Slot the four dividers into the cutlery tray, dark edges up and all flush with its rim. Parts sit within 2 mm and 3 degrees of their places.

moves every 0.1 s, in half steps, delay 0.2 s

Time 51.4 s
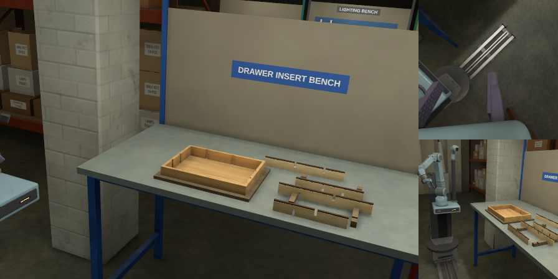C520 R355633536554582520555483418072e293559593

hold
B501500501
B504500504
B509500509
B515500513
B519500518
B524500522
B528499526
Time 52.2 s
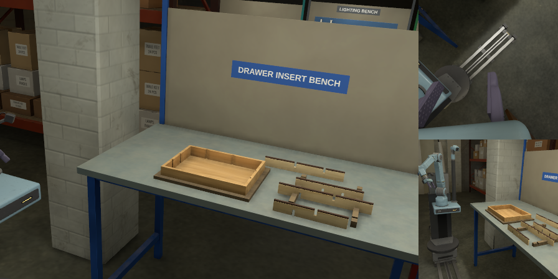C520 R359633537554582521557483419072e296559592

B533498529
B537498533
B541497537
B546494541
B550492543
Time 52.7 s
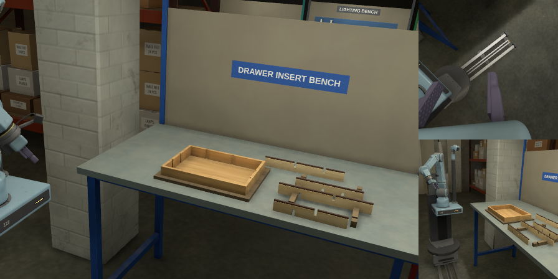C520 R381633539552582526565483426072e313559588

B554491546
B558488550
B561484552
B563482553
B564479555
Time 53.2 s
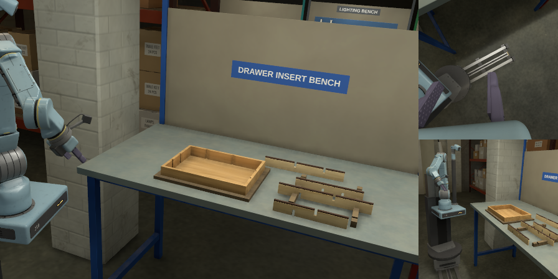C520 R416633545546582534576483438072e341559581

B567474558
B567471558
B566468558
B565465559
B565462559
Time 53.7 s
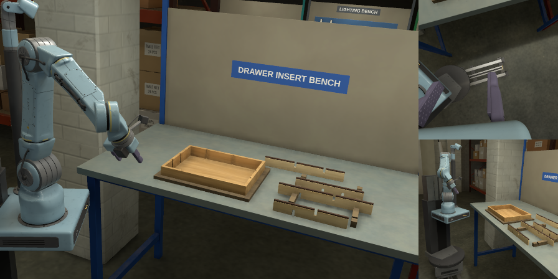C520 R459633551538582543588483455072e377559572

B562459558
B559457558
B556455558
B552454556
B549454554
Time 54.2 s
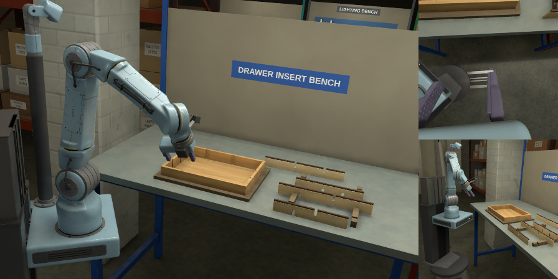C520 R498633560528582551595483475072e414559562

B545454552
B541454551
B536456548
B532457546
B528460542
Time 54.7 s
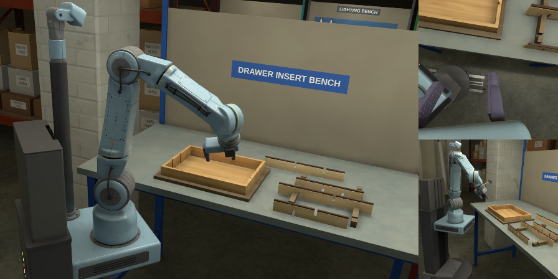C520 R530633568517582555598483495072e447559553

B525463539
B522465536
B518469532
B514473528
B511477524
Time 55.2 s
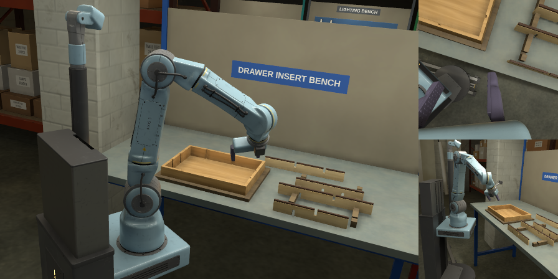C520 R549633575508582557598483510072e470559547

B510481520
B508485516
B504489512
B502493507
hold
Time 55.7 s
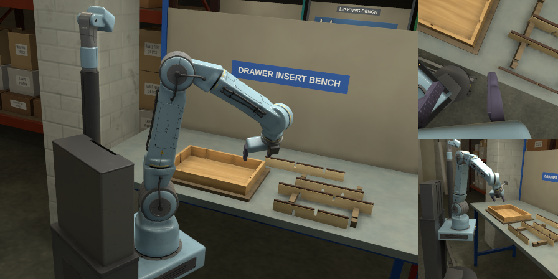C520 R558633579503582558597483519072e481559543

hold
hold
hold
hold
E492503
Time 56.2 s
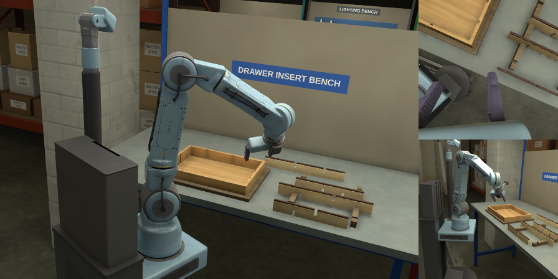C520 R559633579502582558596483520072e483559543

E468512
E435525
E404536
E386543
E389542
E411533
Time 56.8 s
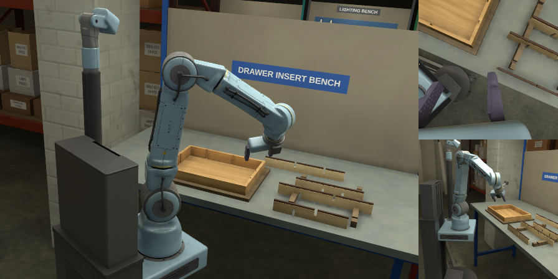C520 R559633579502582558596483520072e483559543

E446520
hold
hold
hold
hold
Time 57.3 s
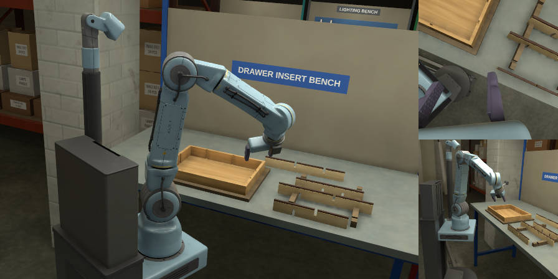C520 R559633579502582558596483520072e483559543

hold
hold
R505504510499490487460
R511508524497478472460
R516512539495466459461
R520514546494460451500
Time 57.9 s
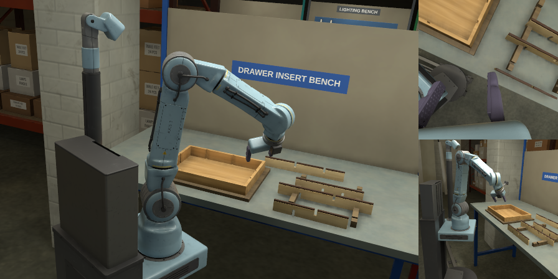C520 R560634580505582557594477525065e483559543

R523514550488454445500
R524514551483452444500
R523516553482452446500
R525516554480452447500
R523516553477450447500
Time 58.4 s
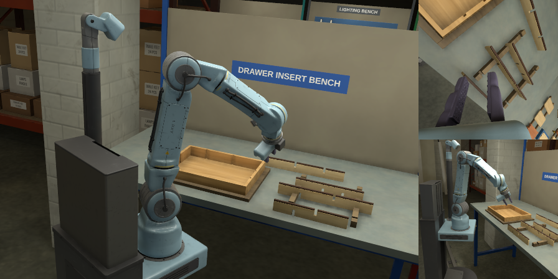C520 R565637593521581554557445561030e484559545

R523518553474450448500
R523520553470452450500
R523520553468452453500
R523520553466450457500
R523522553463450457500
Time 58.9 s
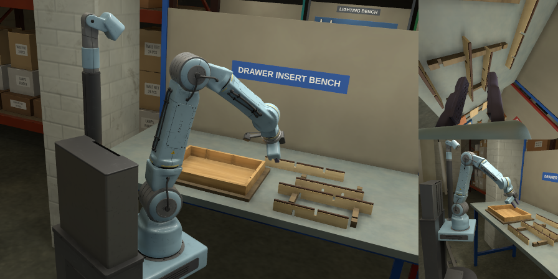C520 R572642608536580548494451587030e490561550

R521522552460450458500
R523520553458450461500
R523520553458452466500
R522522555455450466500
R521522552453450470500
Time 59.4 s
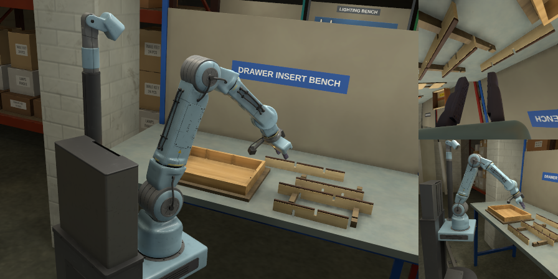C520 R578648622546580538441496581030e497564560

R523520550452450471500
R523520553450450475500
R521520552449450477500
R521518552448450481500
R520516551448450485500
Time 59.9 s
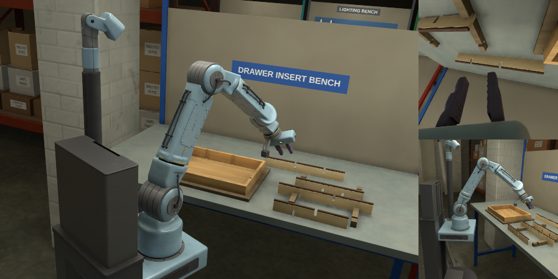C520 R584654637552582525417543536030e502570578

R521516552445448489500
R520516551446450492500
R521514549445450493500
R520514551443450497500
R520510551444450502500
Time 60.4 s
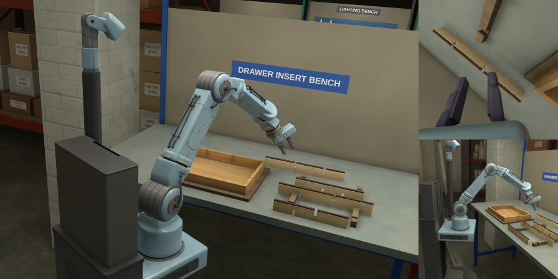C520 R589658650554584508421554470030e509580592

R520508551445450505500
R519508545445452508500
R515506543449454510500
R513508539455460511500
R511514531466470509500
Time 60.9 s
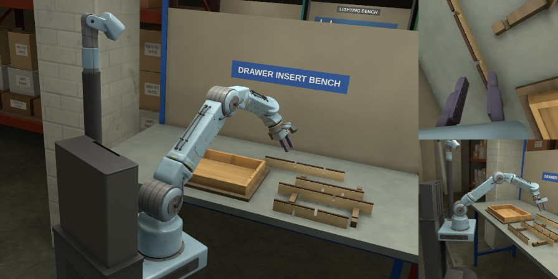C520 R594661663552585488447522418030e518596606

R505526518481482507500
R503532507493494503500
R501522498
R500510500
R500500500500500500500
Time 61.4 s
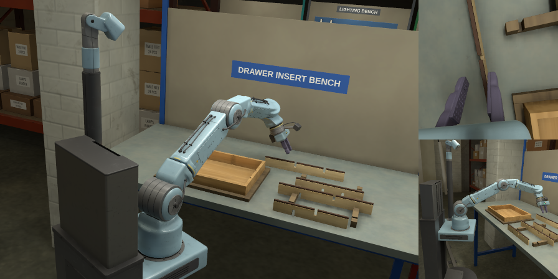C520 R596667669550584480463500407030e522611614

hold
R500500500
hold
R499500502
R500510504
R500520507
R500532507
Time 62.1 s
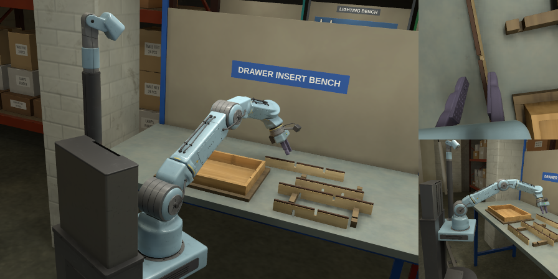C520 R596667669550584480463500407030e522611615

R500542504500500500494
R501552503
R501556503500500500489
R501546503
R501528506500498500494
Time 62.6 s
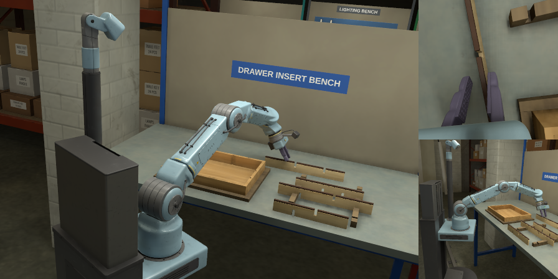C520 R596676670550584480463500407024e523615617

R501514506
R501506506
R502502504
hold
hold
